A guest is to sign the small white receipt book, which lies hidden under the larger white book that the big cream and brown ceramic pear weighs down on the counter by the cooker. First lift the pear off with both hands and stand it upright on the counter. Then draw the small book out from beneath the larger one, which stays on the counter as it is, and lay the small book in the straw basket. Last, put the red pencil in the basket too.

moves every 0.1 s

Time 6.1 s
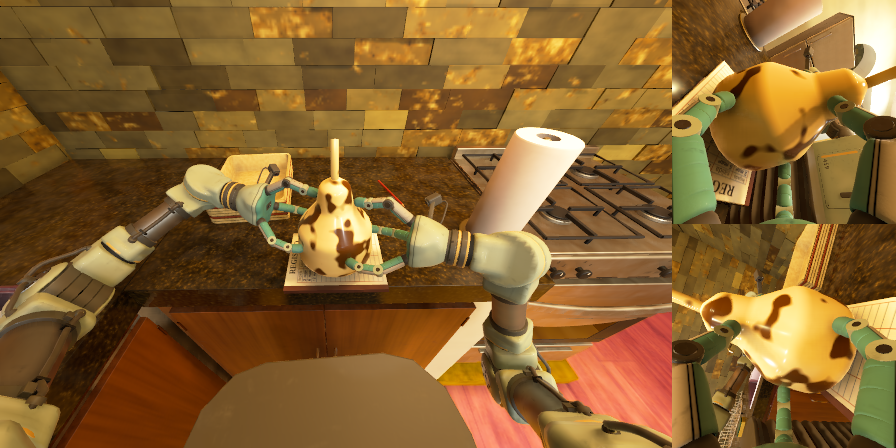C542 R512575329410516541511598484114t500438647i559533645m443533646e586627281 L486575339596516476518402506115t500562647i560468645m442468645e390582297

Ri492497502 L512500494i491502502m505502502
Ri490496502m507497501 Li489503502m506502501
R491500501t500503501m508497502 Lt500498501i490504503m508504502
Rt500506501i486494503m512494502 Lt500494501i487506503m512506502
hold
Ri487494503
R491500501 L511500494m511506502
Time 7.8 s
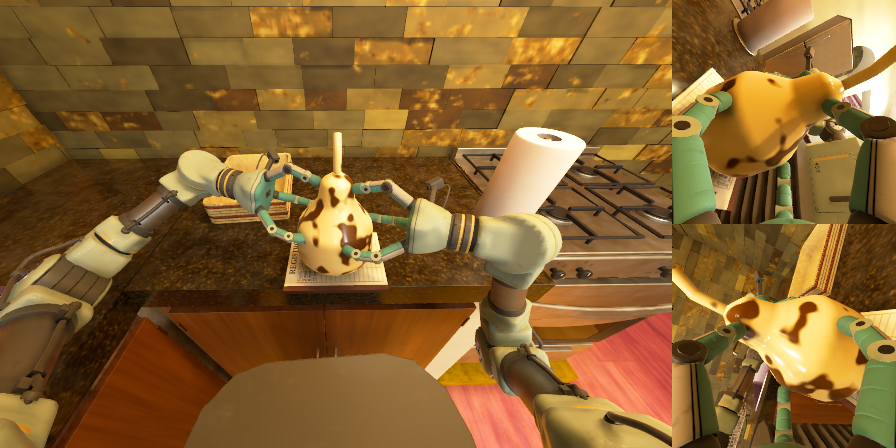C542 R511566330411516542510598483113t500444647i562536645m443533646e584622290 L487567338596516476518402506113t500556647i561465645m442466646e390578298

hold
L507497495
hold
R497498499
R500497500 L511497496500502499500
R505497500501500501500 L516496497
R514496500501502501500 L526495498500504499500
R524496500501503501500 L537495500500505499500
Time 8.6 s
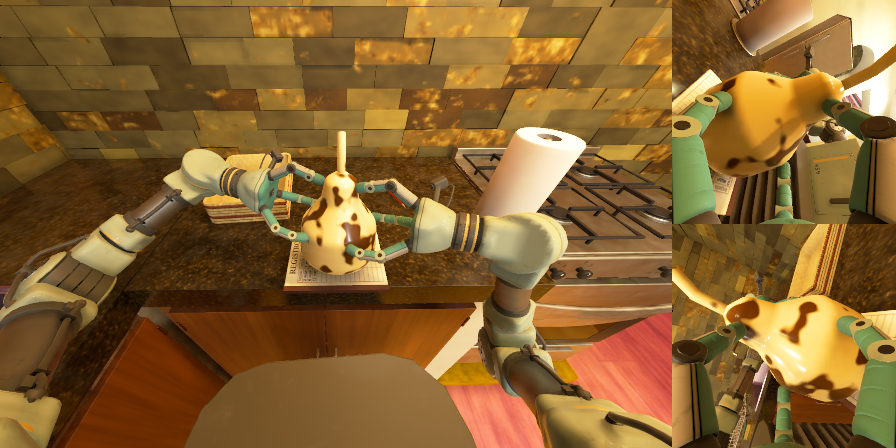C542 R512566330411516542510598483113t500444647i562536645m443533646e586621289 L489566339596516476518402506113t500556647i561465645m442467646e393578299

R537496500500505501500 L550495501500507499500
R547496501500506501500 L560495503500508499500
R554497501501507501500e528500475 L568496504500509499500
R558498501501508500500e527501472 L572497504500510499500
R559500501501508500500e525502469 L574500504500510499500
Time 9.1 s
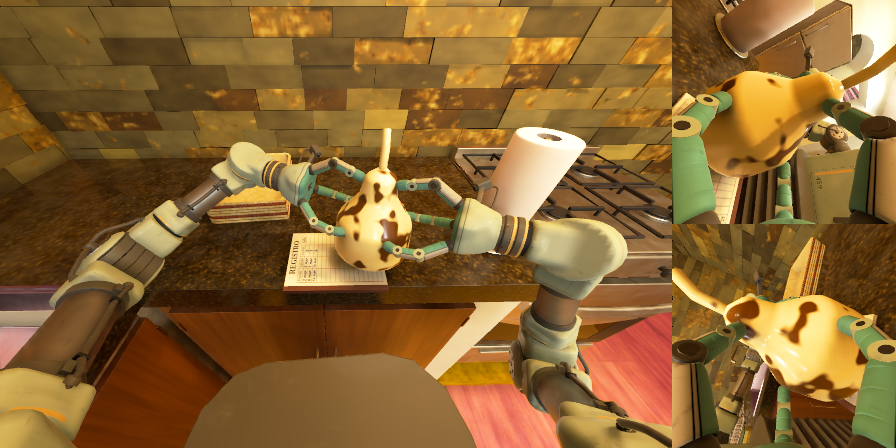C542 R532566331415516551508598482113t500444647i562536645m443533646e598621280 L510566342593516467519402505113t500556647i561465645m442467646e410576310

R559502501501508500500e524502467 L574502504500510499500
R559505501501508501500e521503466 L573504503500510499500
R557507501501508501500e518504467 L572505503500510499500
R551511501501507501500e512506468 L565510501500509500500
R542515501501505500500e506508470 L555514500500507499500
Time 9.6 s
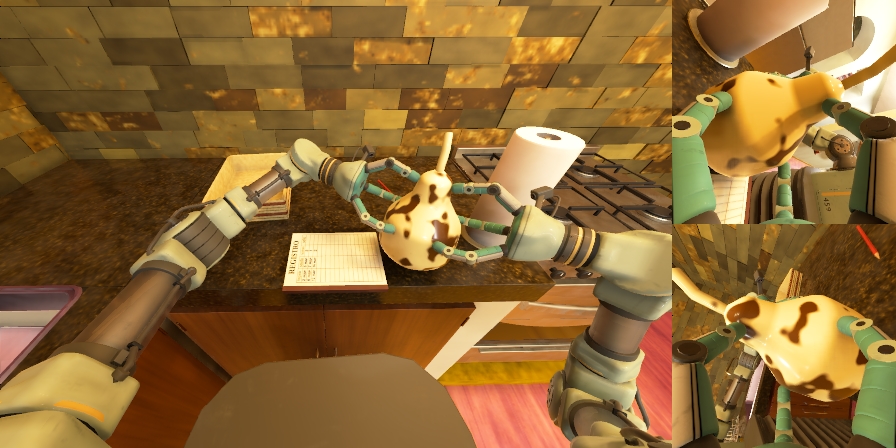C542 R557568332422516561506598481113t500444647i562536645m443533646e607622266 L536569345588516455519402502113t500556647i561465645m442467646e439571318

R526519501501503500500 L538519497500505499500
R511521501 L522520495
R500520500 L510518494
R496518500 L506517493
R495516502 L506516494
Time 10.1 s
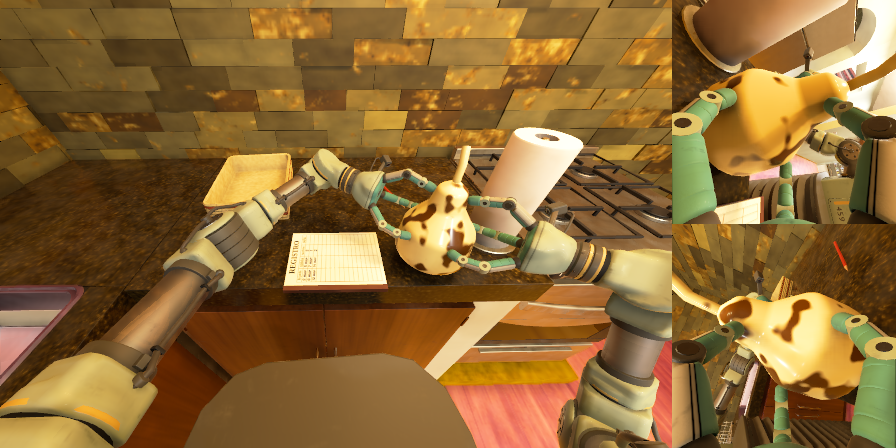C542 R565576332425516564506598483111t500442647i561527645m441528646e606626258 L544576347587516453518402501111t500558647i561473645m441470646e450573319

R496515504i486500502 L508516495
R496512504
hold
hold
hold
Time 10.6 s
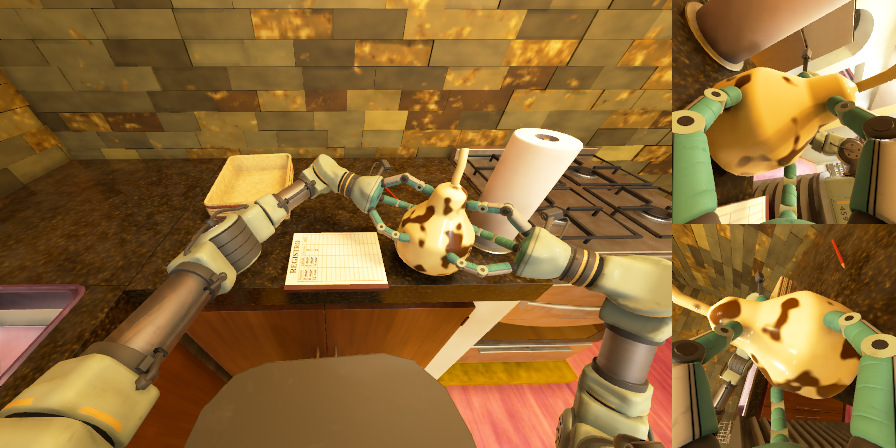C541 R565578333424515564505598483109t500440647i559521645m439524646e605627256 L544578348587514452517402502112t500561647i560477645m438475646e451574319

Ri489507502m513504502
R496505503t500502500i491508502m511505502
R498505502t500501500i494503501m508501501 L507507495t500496500i491499502m511501502
R502505499t500497500i498505501m504503501 L503507498500500502500t500502500i495497502m506499501
R507504495t500492500i502508501m500506501 L496506503500499502500t500507500i501493501m501495501
R513502491t500491500i504510501m499507501 L489504507500497501500t500508500i503491501m499493501
R519499485i504508501m499506501 L478499513500495500500t500507500i503492501m499492501
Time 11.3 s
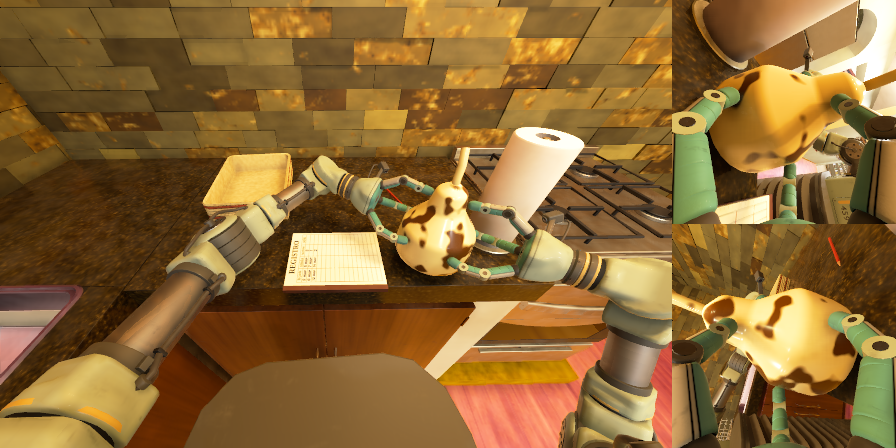C542 R566580331424516563505598482117t500434647i561526646m438527646e605627253 L543580348587516453519402502117t500566647i561474646m437474646e450574318

R524495480i500508500m502507500 L465494518500491500500t500503500i499492500m500494501
R526492474i498505500 L459489518499487502500t500505500i502492500m499492500
R526489469m502503500e511494482 L460484511497484506500t500509501i508491500m493491500
R520488470 L468480502495481509500
R509489475 L476477493494480511500t500507500
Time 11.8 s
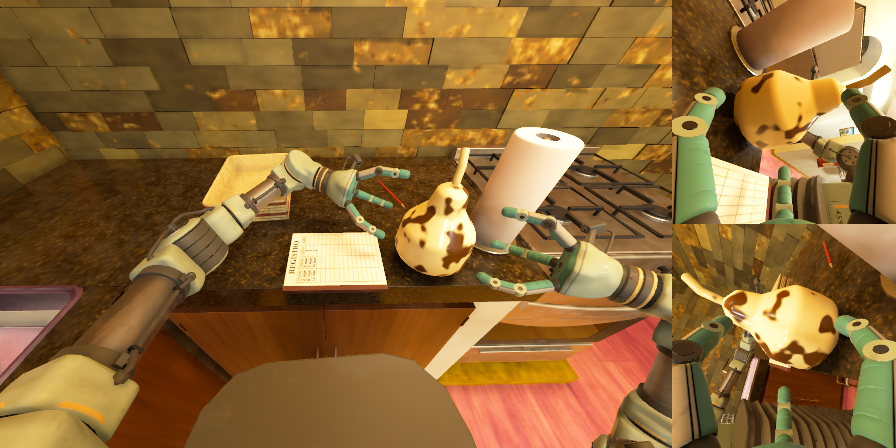C542 R576578323424516563505598482125t500430647i561535647m440535646e609625246 L530577354592518466522403507141t500577647i568460647m432461647e432575317

R501492483 L482476487494479512500
R497495490 L484475484493479512500t500502499
L486475483493480512500
L486475482492480512500
L487475482492480512500e468453493
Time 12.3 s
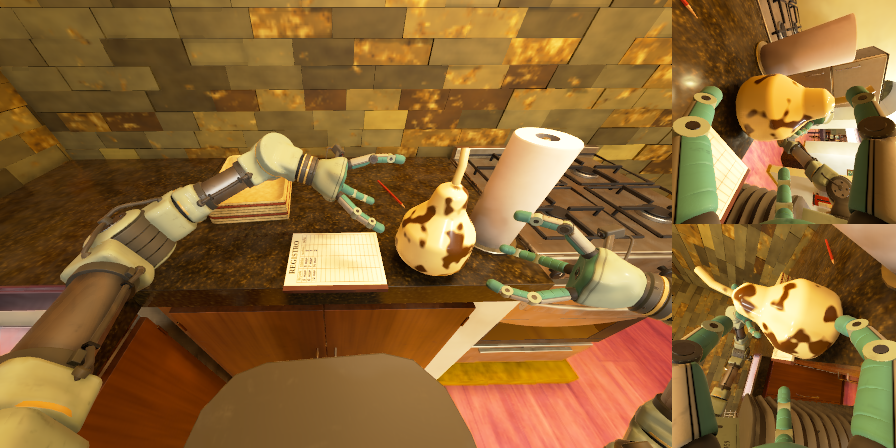C542 R577576317424516563505598482125t500430647i561535647m439535646e610625244 L523568350594534493535410525142t500582647i571459647m429459647e413566314

L488476482492480512500e473447493
L488479482492480512500e477445491
L488482482492480512500e483443490
L487485482492479512500e488445489
L487488482492479512500e493448489
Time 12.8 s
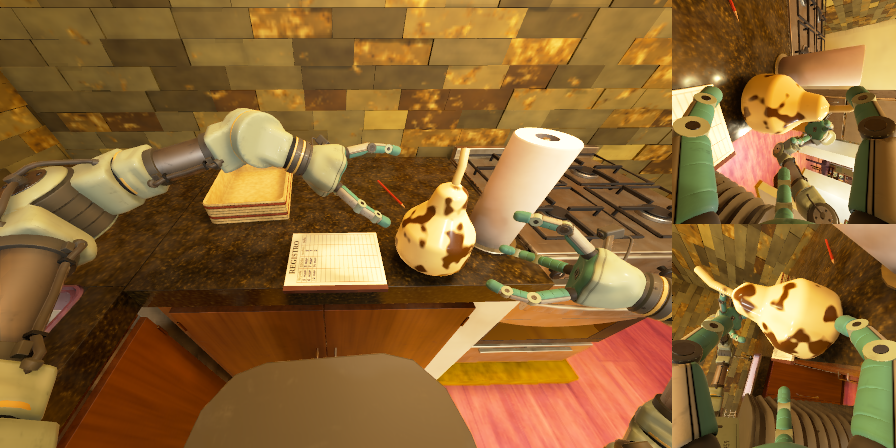C542 R577576318424516563505598482125t500430647i561535647m439535646e610625244 L519561345587548512540418542142t500582646i571459647m429459647e404544311

L488492483492479513500e497450489
L488496483492480513500
L488501483493480513500
L488505483493480513500
L488510484493479513500
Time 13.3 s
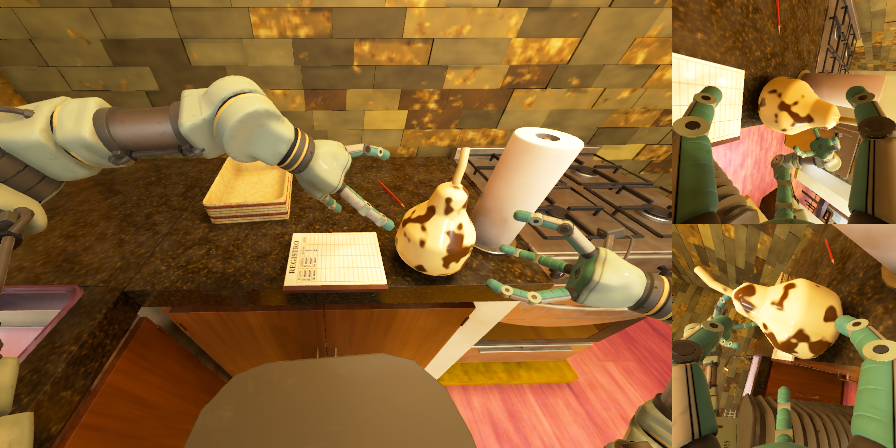C542 R577576318424516563505598482125t500430647i561535647m439535646e610625244 L513560338569566530538432563142t500582646i571459647m429459647e404526306

L488515484492479512500
L488521484493479512500
L488527484493479512500
L489531484493480513500
L489533484493480513500
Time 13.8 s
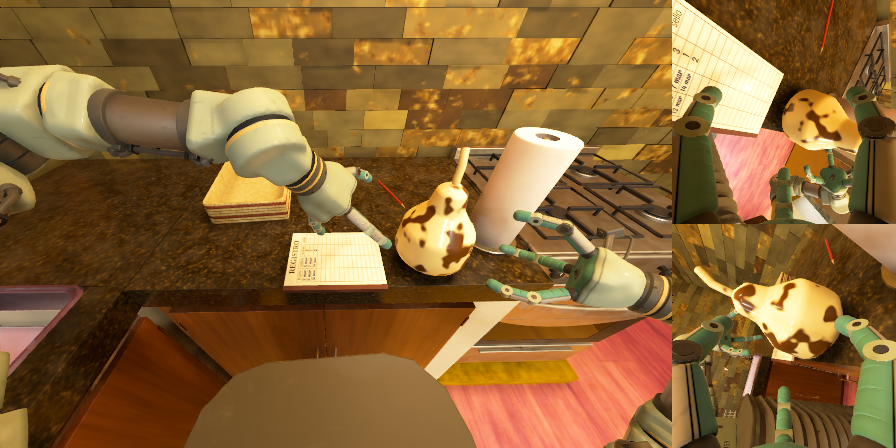C542 R577576318424516563505598482125t500430647i561535647m439535646e610625244 L509569333547579539528445579142t500582646i571459647m429459647e411516306

L489534484492480513500e532486505
L488534484493480513500
L488534485493480513500
L488534484493480513500
L489533485493480513500
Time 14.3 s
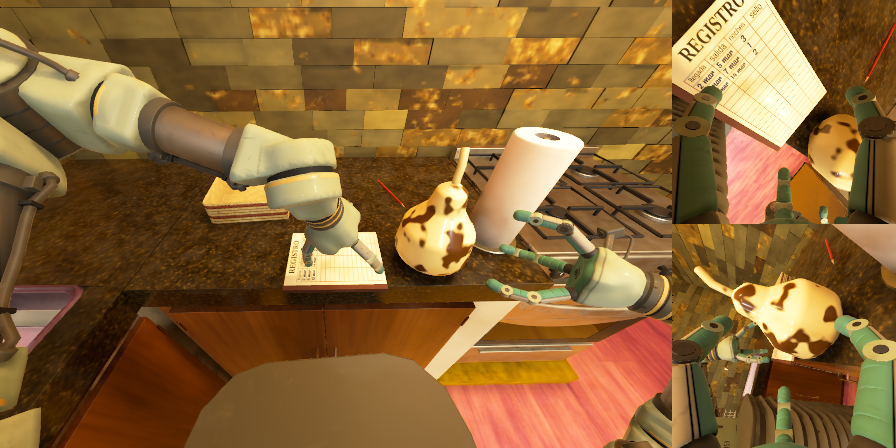C542 R577576318424516563505598482125t500430647i561535647m439535646e610625245 L503584327521589540513457590142t500582646i571459647m429459647e424512308

L490531486493481512500
L491526488494484510500
L493520490495488508500
L495512493497492505500
L497506496
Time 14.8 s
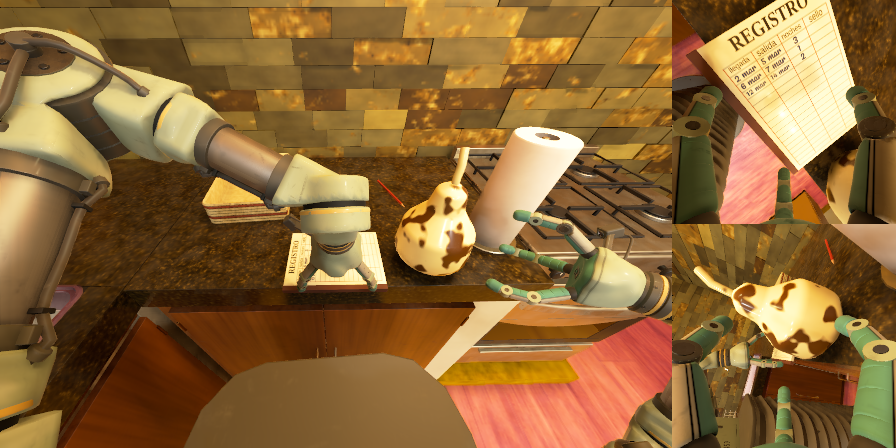C542 R577576318424516563505598482125t500430647i561535647m439535646e610625245 L500594323500594535499465594142t500582646i571459647m429459647e435513311

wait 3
L499499499
hold
R499498499 L498499499
R498498499
L498499499
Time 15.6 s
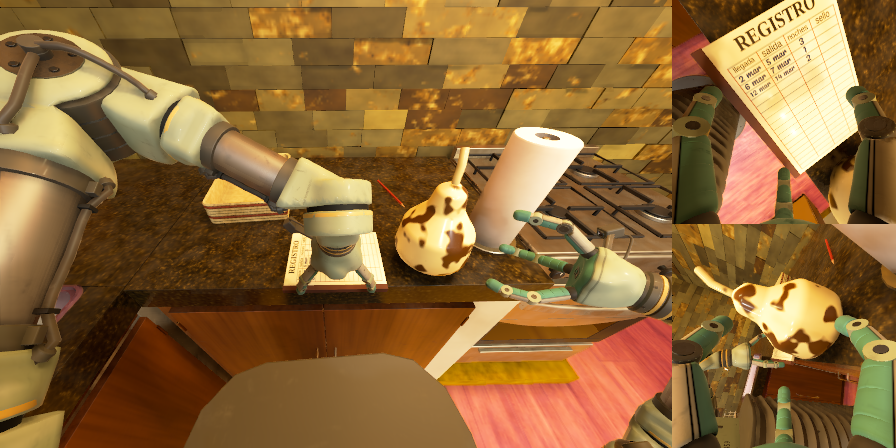C542 R577576318424516563505598482125t500430647i561535647m439535646e610625245 L499595322499594534498466594142t500582646i571459647m429459647e435514311

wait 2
R499498498
hold
Lm499500500
Lt500504498i504498498m496497498
Lt500514492i512493493m488493493
Lt500522485i520489486m481489486
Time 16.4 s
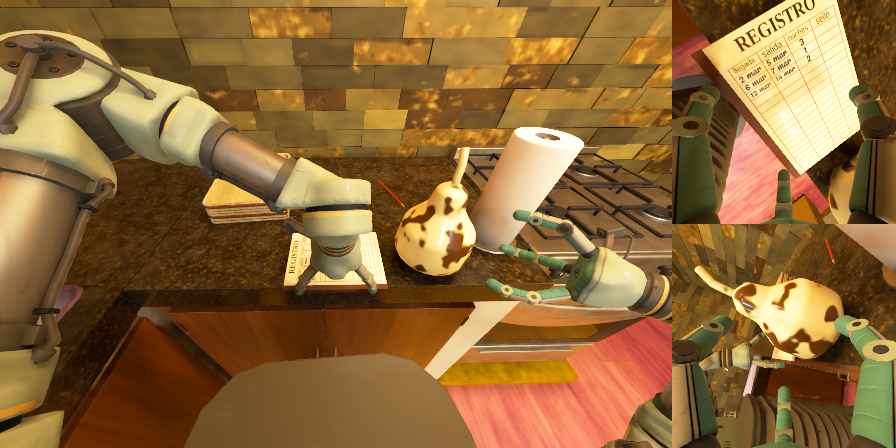C542 R577576317424516563505598482125t500430647i561535647m439535646e610625245 L499595322499594534498466594142t500587644i575456645m425456644e435514311

Lt500521483i520489484m480489484
Li514492488m486492488
Lt500506494
hold
hold
L499502500
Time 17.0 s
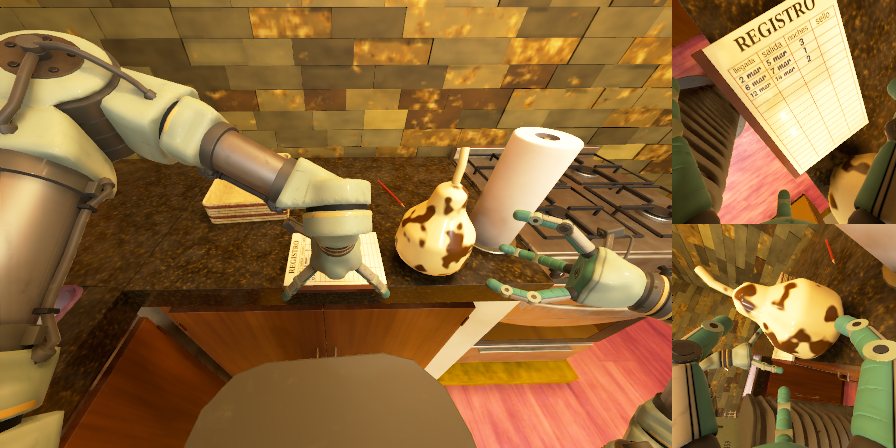C542 R577576318424516563505598482125t500430647i561535647m439535646e610625245 L499595322499594534498466594142t500608627i595445629m405445629e435514311

L499506502
L499512505500501500500
L498516509
L498514514
L498509518
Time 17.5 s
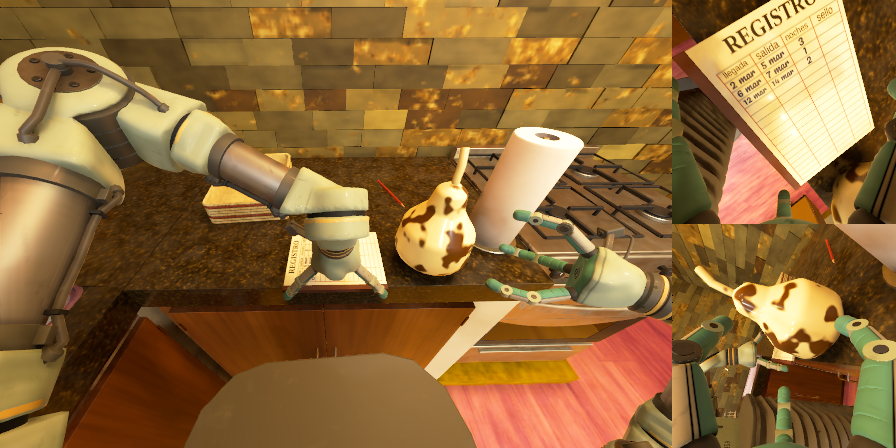C542 R577576318424516563505598482125t500430647i561535647m439535646e610625245 L499599325499594534498466594142t500608627i595445629m405445629e435517313

L498504521
L499501522
L499501522
L499500522
L498500519m499499499
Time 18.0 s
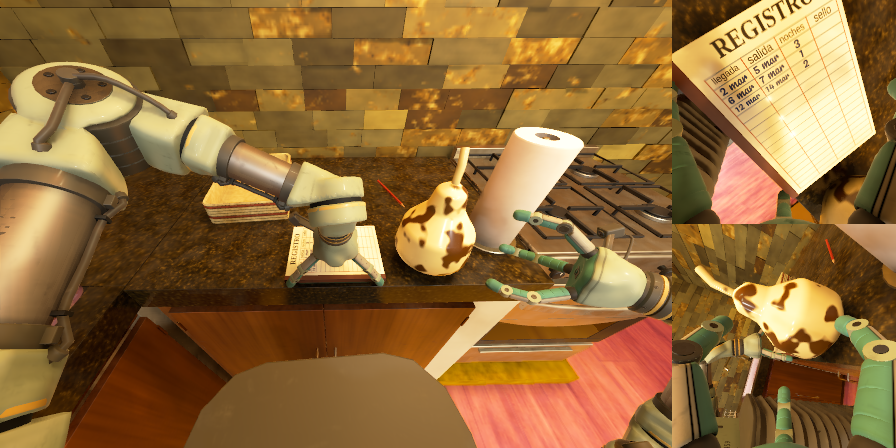C542 R577576318424516563505598482125t500430647i561535647m439535646e610625245 L499601334499594534498466594142t500608627i596445628m405445629e434520314

L498499515m498499499
hold
L499499503m500501500
hold
hold
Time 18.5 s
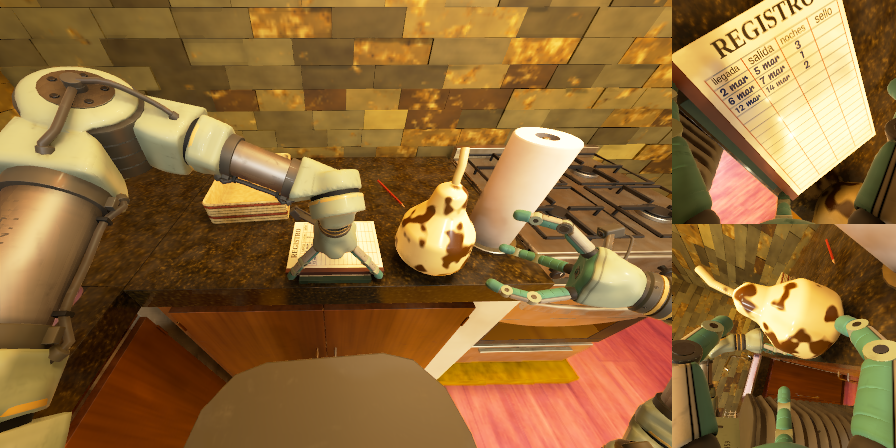C542 R577576317424516563505598482125t500430647i561535647m439535646e610625245 L499602338499594534498466594142t500608627i596445628m404444628e434521314

Lm501501500
hold
hold
hold
L500501500t500495504i496503503m504502502
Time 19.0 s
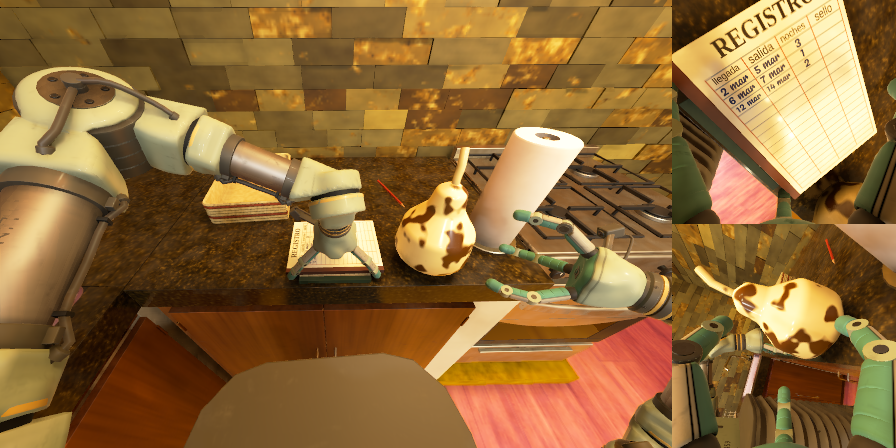C542 R577576317424516563505598482125t500430647i561535647m439535646e610625245 L499602338499594534499466594142t500608627i596445628m408447631e434521314

L500503500t500487511i488507509m511506509
L500505499m511506508
L500504498t500488509i489506508m510506507
Lt500489507i502499498m496498496
L499503498t500499500i496501502m508504505
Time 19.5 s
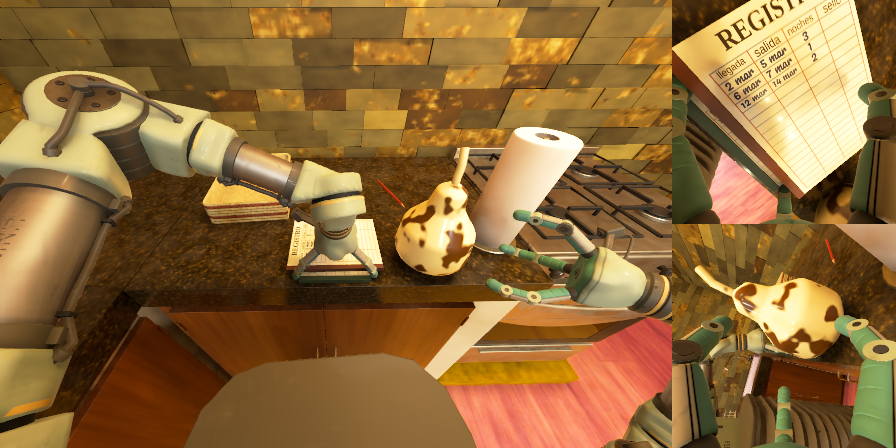C542 R577576318424516563505598482125t500430647i561535647m439535646e610625245 L499603338499594534498466594142t500590642i589450634m414451636e434522315

Lt500497501i489505507m516508509
Lt500492502i481510511m525513512
Lt500489504i479510512m526514512
Li479509511
L498501500m525510510
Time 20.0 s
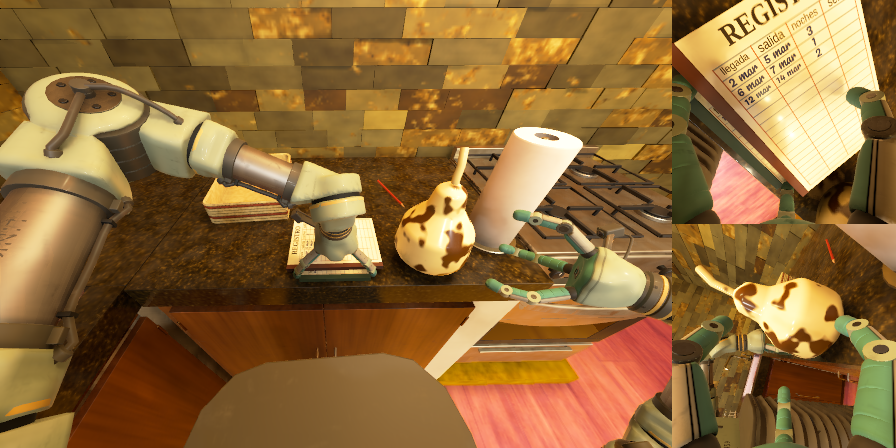C542 R577576318424516563505598482125t500430647i561535647m439535646e610625245 L499603338500594533499467594142t500581644i588455636m416458639e434522315

L498500499
hold
L499500498
L499500498
hold
Lm525507509
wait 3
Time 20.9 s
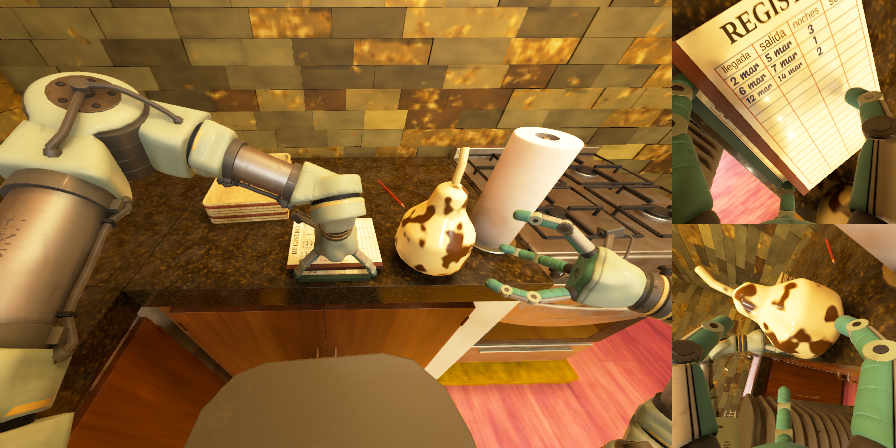C542 R577576318424516563505598482125t500430647i561535647m439535646e610625245 L499603337500594534499466594142t500580645i588456636m417460640e434522315

L498500499
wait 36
L498500497
L498499493
L499499487
L499499480
L499499475
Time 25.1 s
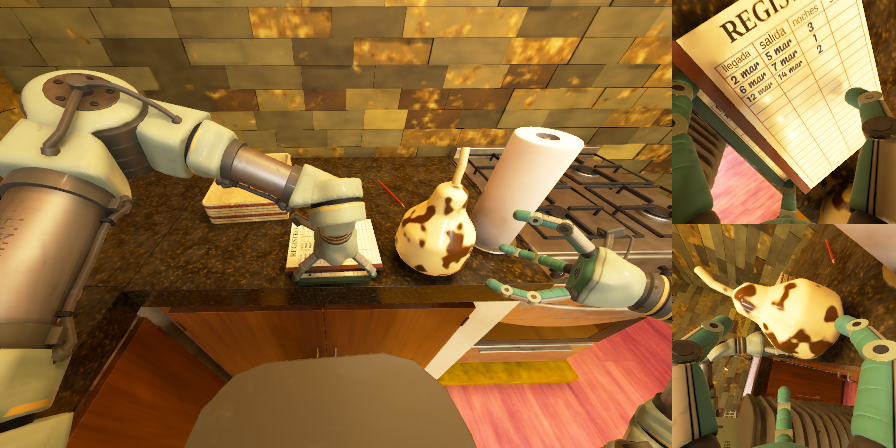C542 R577576317424516563505598482125t500430647i561535647m439535646e610625244 L499603334499594534498466594142t500580645i588457636m417463640e434521314

L499499473e506494498
L500499477
L500499483i480506509m523506508
L499499490t500507497i487502507m515501506
Lt500520489i499494500m498491498
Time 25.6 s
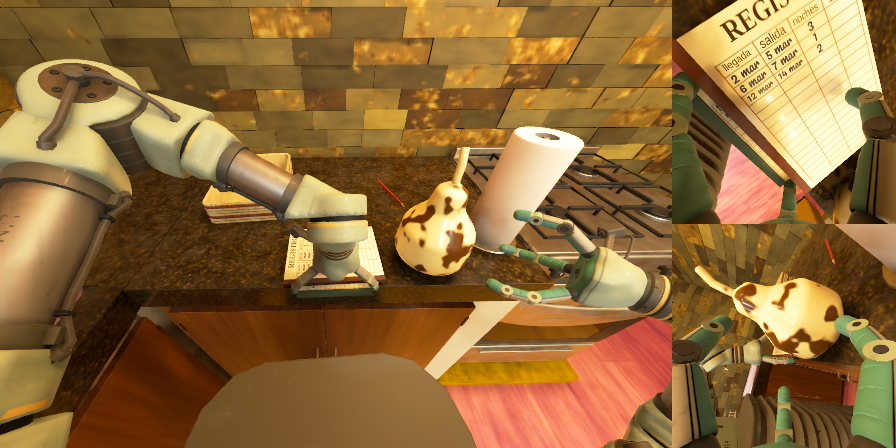C542 R577576317424516563505598482125t500430647i561535647m439535646e610625245 L499603327499594534498466594142t500580644i589458636m417463641e436519314

Lt500527484i506489494m488484490
L499499498t500521486i507490492m486484487
Li506492492m489488488
Lt500503497i503496496m496495495
Li501498498
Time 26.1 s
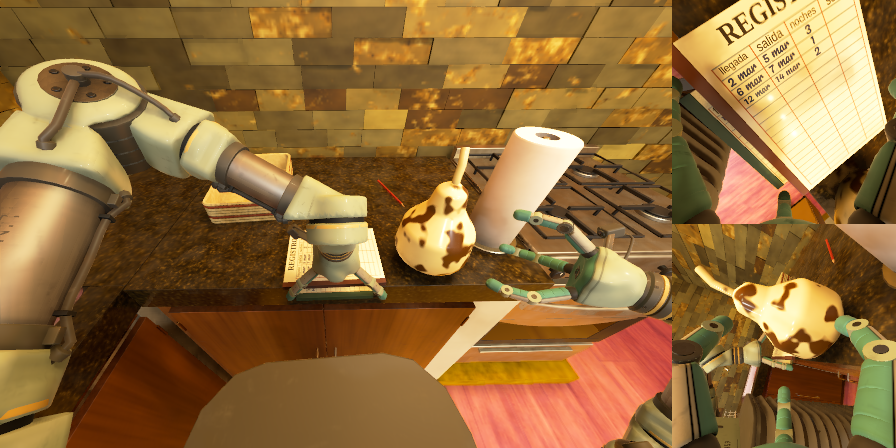C542 R577576317424516563505598482125t500430647i561535647m439535646e610625245 L499603326499594534498466594142t500609627i594445629m404445628e436519314

Li502499499
hold
L499498499m501500501
L498498500
L498497501i499500500
L498496503
L498496505
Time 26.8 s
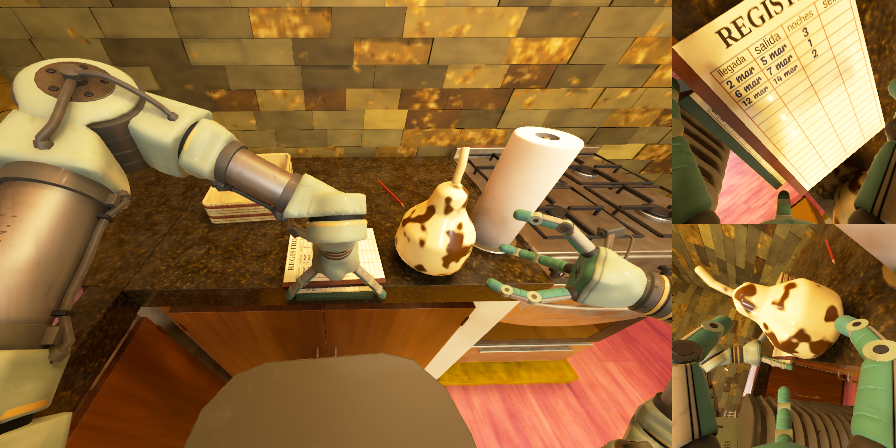C542 R577576317424516563505598482125t500430647i561535647m439535646e610625245 L499603327499594534498466594142t500609627i595445629m405445629e435519314

L499496508
L499496510
L499497514
L498497516
L498498515
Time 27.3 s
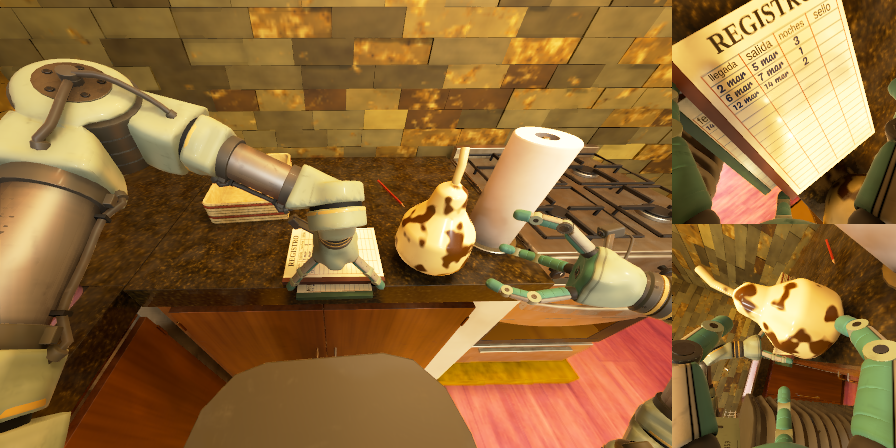C542 R577576318424516563505598482125t500430647i561535647m439535646e610625245 L499602332499594534498466594142t500609627i595445629m405444629e435519314

L499498511
L499498506
hold
Li501500499
Li502500499
Li501500499
hold
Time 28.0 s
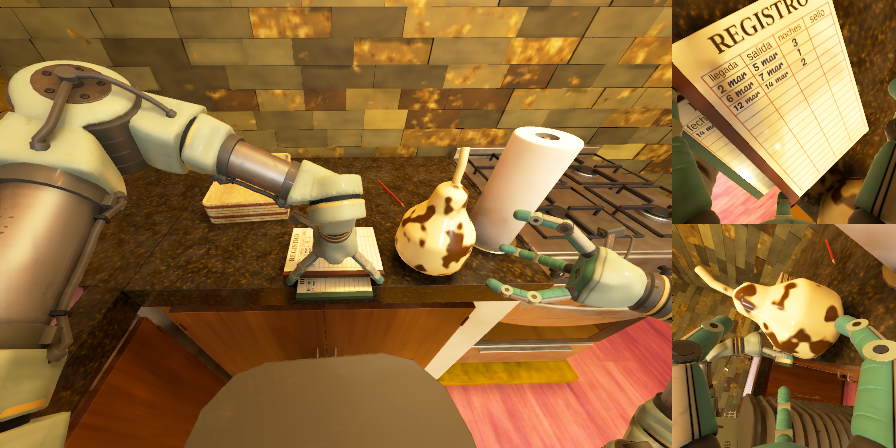C542 R577576317424516563505598482125t500430647i561535647m439535646e610625245 L499601335499594534498466594142t500609627i596445628m405444629e434519314

L499500499t500491507i491505506m508505505
L500503500t500488510i489507508m511507508
L500505499t500488510i489507509m510506508
L500505499t500489509i490506509m510506508
L499504498t500489507i501499499m503502502
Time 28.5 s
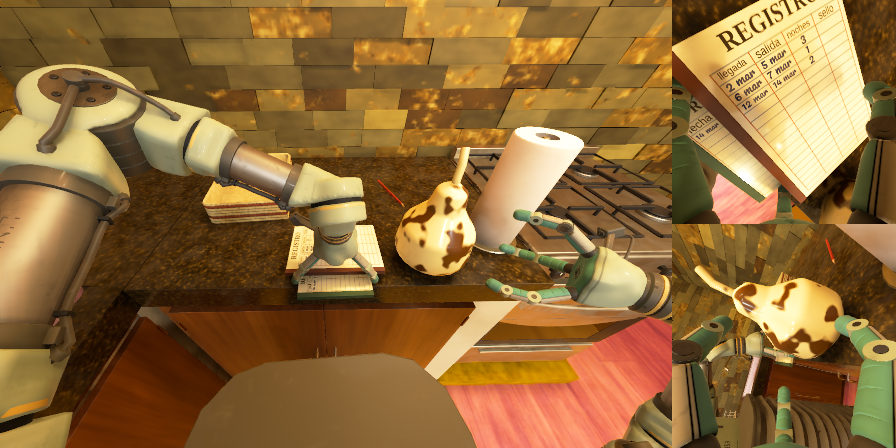C542 R577575318424516563505598482125t500430647i561535647m439535646e610625245 L499603335499594534498466594142t500593640i588451636m414451637e434520314

L499503498t500500499i496501501m507504503
Lt500498500i489505506m514507507
Lt500492502i481509510m522511510
Lt500489504i478510511m524512511
hold
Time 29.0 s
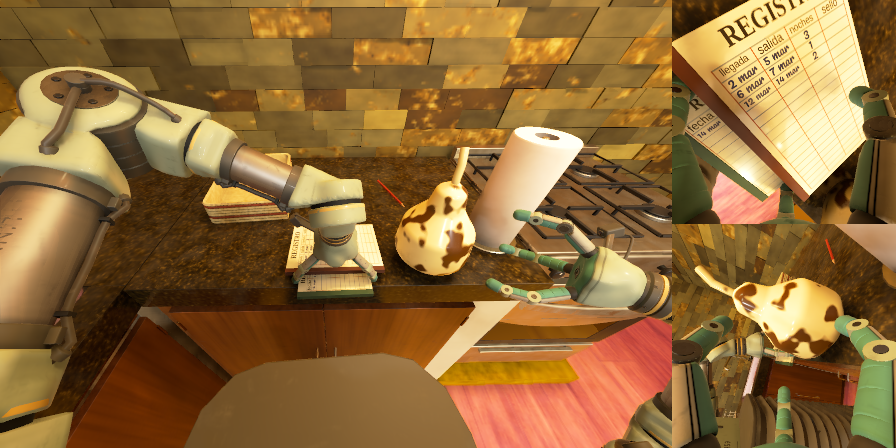C542 R577576318424516563505598482125t500430647i561535647m439535646e610625245 L499603334500594534499466594142t500582644i588455635m416458638e434521314

Lt500496501
L498501499
L498500498
hold
L498500498
hold
L498500498
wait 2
Lm524506509
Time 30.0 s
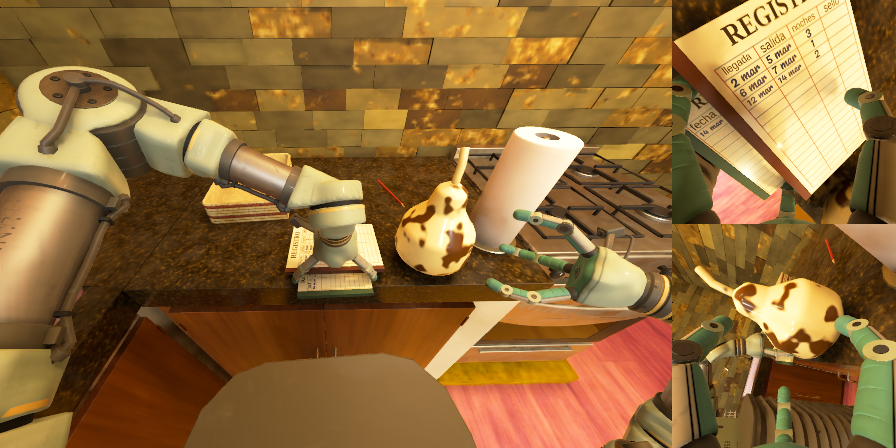C542 R577576318424516563505598482125t500430647i561535647m439535646e610625245 L499603334500594534499466594142t500579644i588456636m416460639e434521314

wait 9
L498498496t500501500i480504509m522504508
L498497492t500498501i475507511m527507509
L499495485499500500500t500496501i474508511m528508509
L499493479497500500500
L500490475493500500500t500498501m528507509
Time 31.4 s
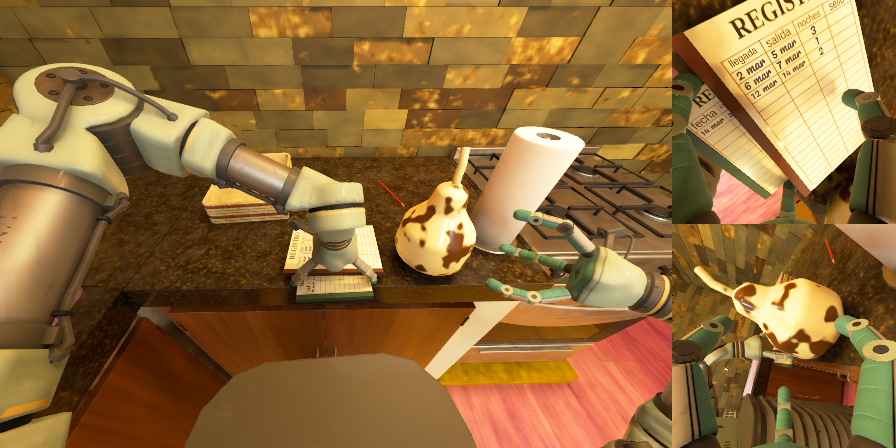C542 R577576317424516563505598482125t500430647i561535647m439535646e610625245 L499603331499594533498467594142t500577645i588458636m417462640e434520314

L500489474489500500500
L500490473487500500500
L500493473488500499500
L499496476491500499500
L499498481494500499500
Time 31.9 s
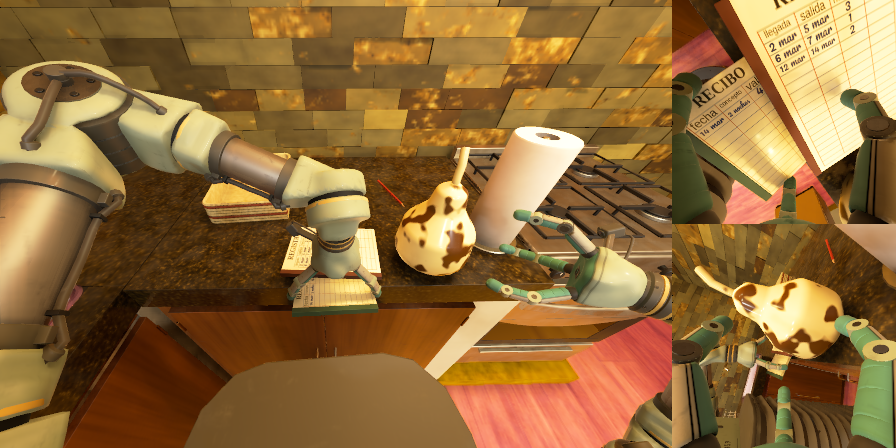C542 R577576317424516563505598482125t500430647i561535647m439535646e610625245 L499600320500598519498481598142t500576646i588458636m418463640e433519313

L499498488496500500500
L499498493
hold
hold
hold
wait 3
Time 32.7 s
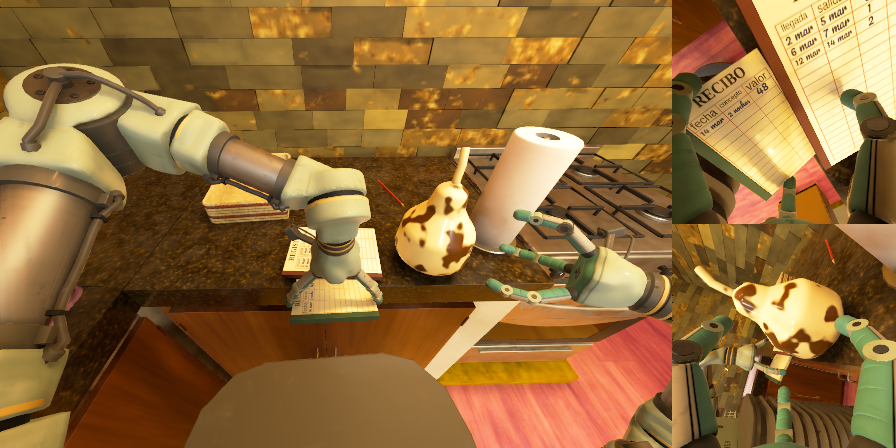C542 R577576317424516563505598482125t500430647i561535647m439535646e610625245 L499600317499599515499485599142t500576646i588458636m418463640e433520314

hold
hold
hold
hold
hold
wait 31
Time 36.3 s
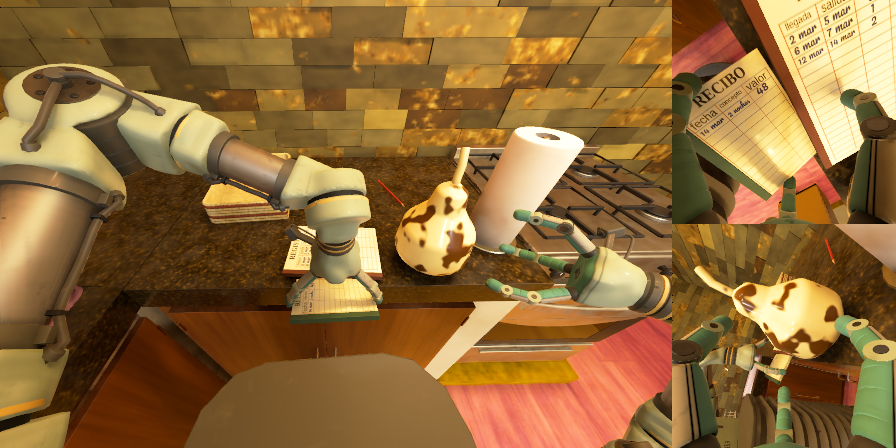C542 R577576317424516563505598482125t500430647i561535647m439535646e610625245 L499600317499599515499485599142t500576646i588458636m418463640e433520314

hold
hold
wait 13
L499498495t500495501i469510512m533509509
L499498490t500490502i462513513m539512510
L500498484t500490502i461513513m540513510
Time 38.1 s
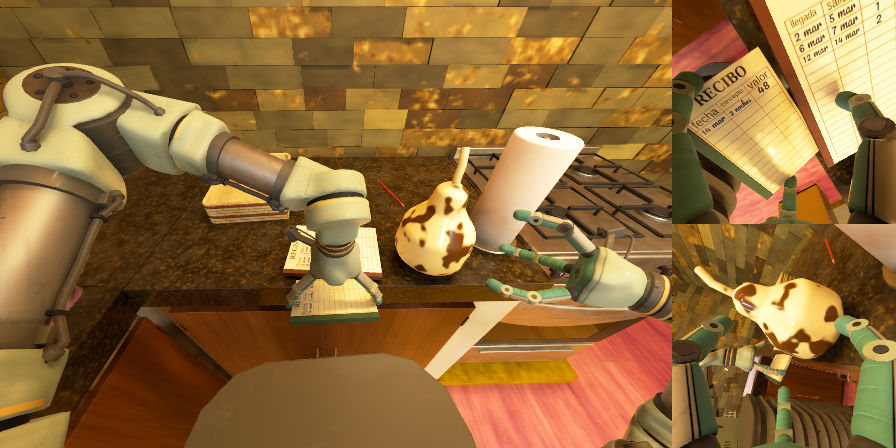C542 R577576317424516563505598482125t500430647i561535647m439535646e610625245 L499600316499599515498485599142t500571647i588459636m418465641e433520314

L500499480i461512513m541512509
L500504482
L499510486t500499500
L499514491i460511512
L499514494
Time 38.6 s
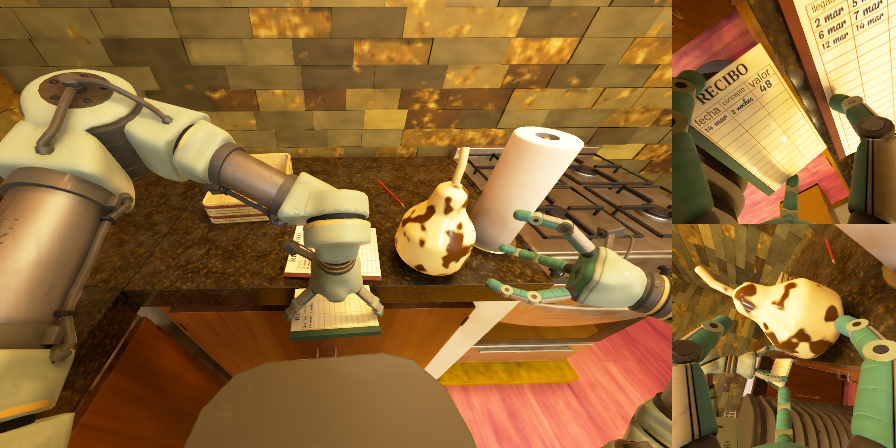C542 R577576318424516563505598482125t500430647i561535647m439535646e610625245 L499603310500599516498484599142t500564648i588462637m418468641e435521314

L499510493
L499506490
L499503486
L499501483
L499498483
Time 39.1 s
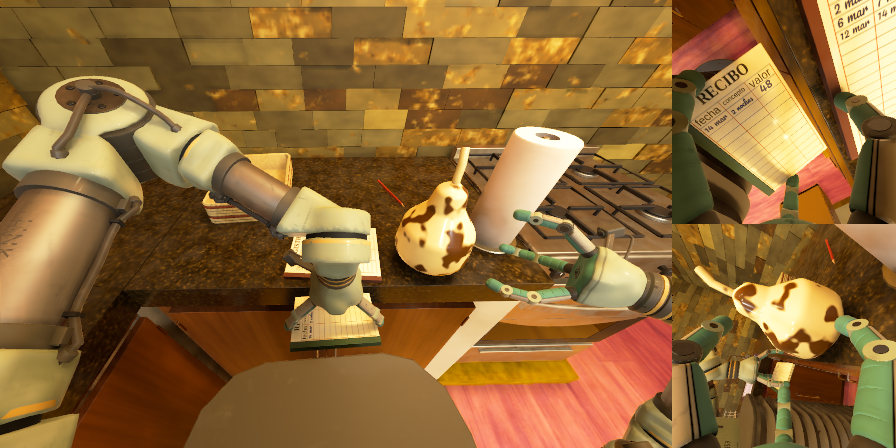C542 R577576318424516563505598482125t500430647i561535647m439535646e610625245 L499605306500599517498483599142t500570647i588462637m418468641e436523315

L499493486499500500500
L499485490500500500500e502486495
L499476494503500500500e501479492
L499466497506500500500
L498459501508500500500
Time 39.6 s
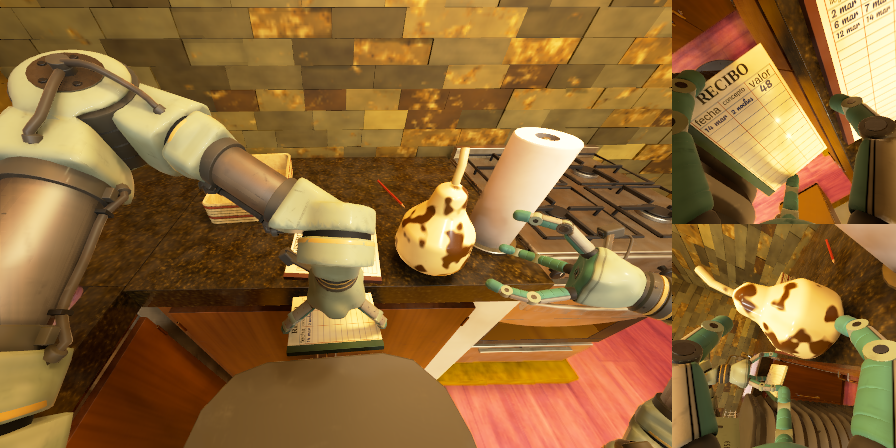C542 R577576317424516563505598482125t500430647i561535647m439535646e610625245 L499599304500598519498481598142t500565648i588462637m418468641e437517313

L494457510509500500500
L488459521509499500500
L481466535508499500500
L475473545506498500500
L471477551505498500500
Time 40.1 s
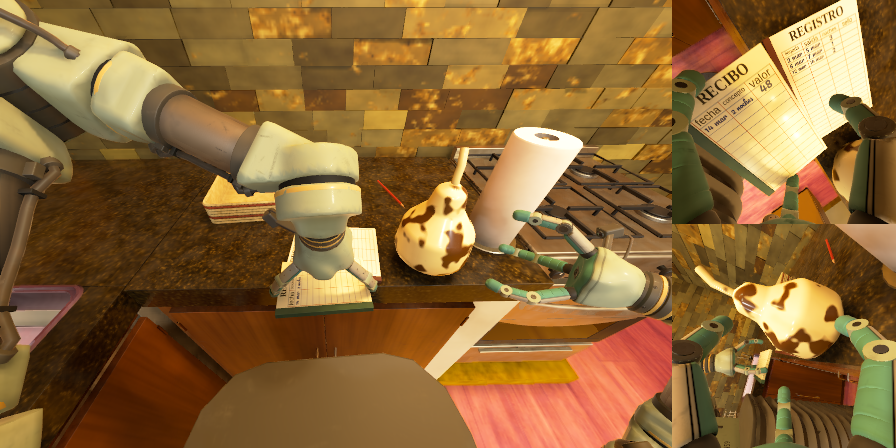C542 R577576318424516563505598482125t500430647i561535647m439535646e610625245 L494584316499595530497470595142t500564648i588462637m418468641e429507307

L469480554505498500500
L469480554505498500500
L468482554504498500500
L467484554504498500500
L465487554
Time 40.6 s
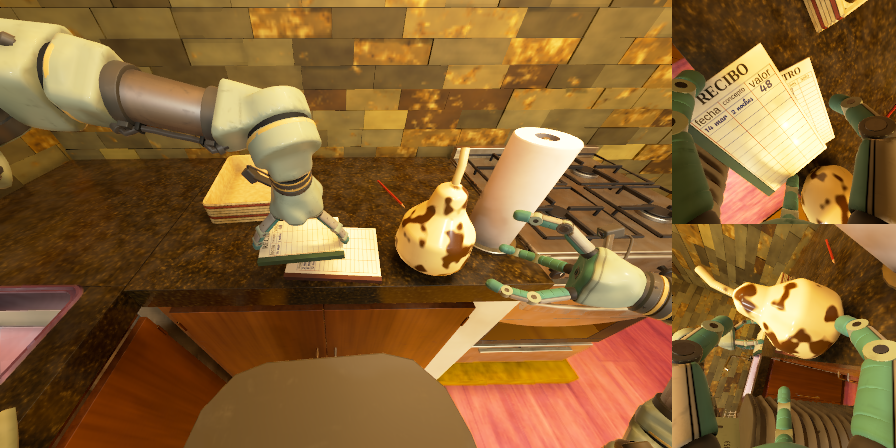C542 R577576318424516563505598482125t500430647i561535647m439535646e610625245 L483578336499594535495465594142t500564648i588462637m418468641e416507303

L463490553503498500500
L461493552502498500500
L459496551502497500500
L459498551
L459498551501497500500e491511502
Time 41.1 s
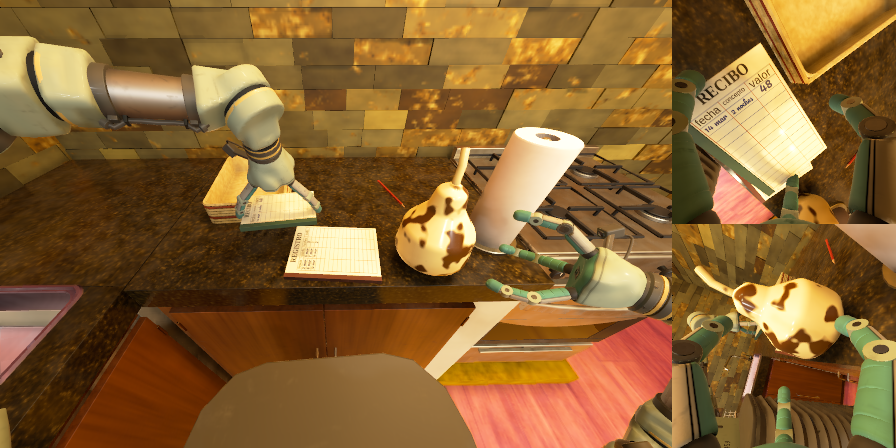C542 R577576317424516563505598482125t500430647i561535647m439535646e610625244 L466575359498593537492463593142t500564648i588462637m418468641e408511301

L459498551
L458499550500497500500
L458499550
L458499550501497500500
L459499550
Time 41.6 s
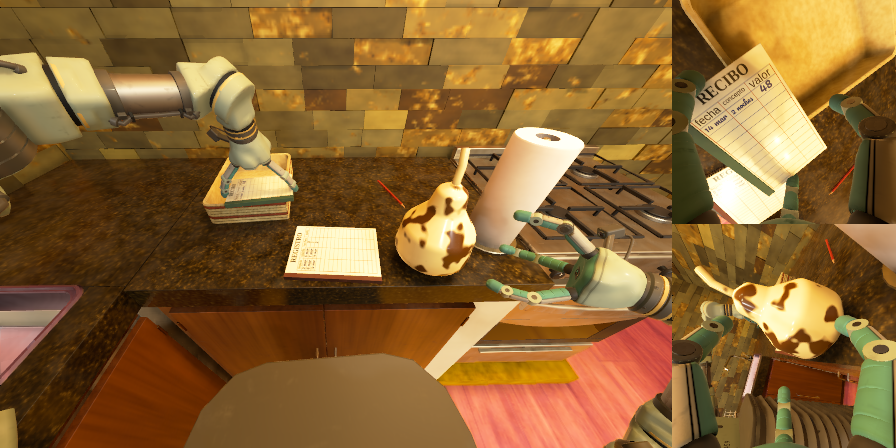C542 R577576317424516563505598482125t500430647i561535647m439535646e610625244 L450576380496593537489463592142t500564648i588462637m418468641e407516303

L460498549501497501500
L461500547
L467504540
L474510530501498500500
L483512518
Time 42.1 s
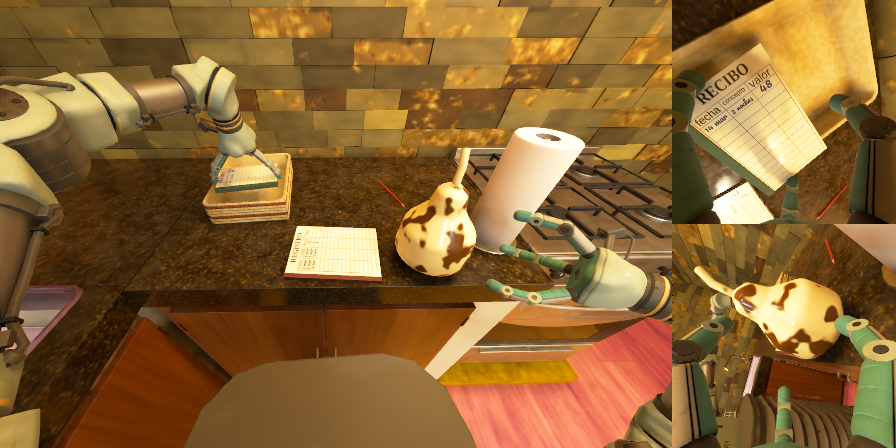C542 R577576317424516563505598482125t500430647i561535647m439535646e610625244 L437578397495593537486463592142t500564648i588462637m418468641e413523309

L490511509
L496507502
hold
L499500498500500500500
hold
hold
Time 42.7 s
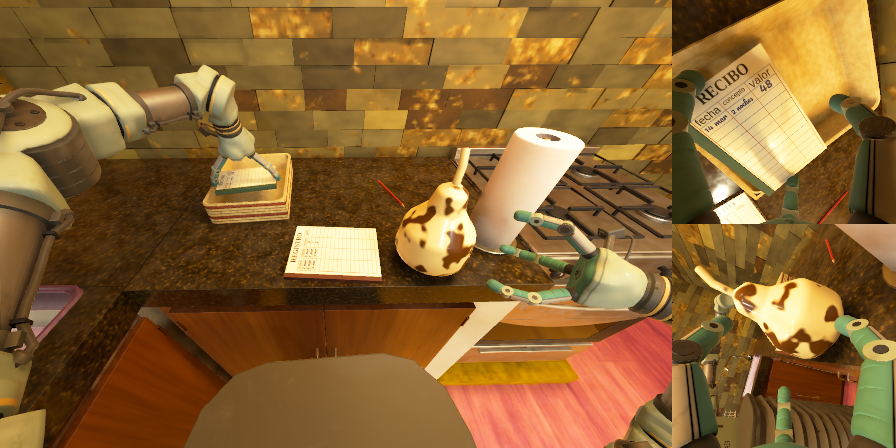C542 R577576317424516563505598482125t500430647i561535647m439535646e610625244 L435580399495593537486462592142t500564648i588462637m418468641e413526310

hold
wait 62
L499504498500502500500
L499510498500504500500
L498524497500507500500
L498534497500508500500
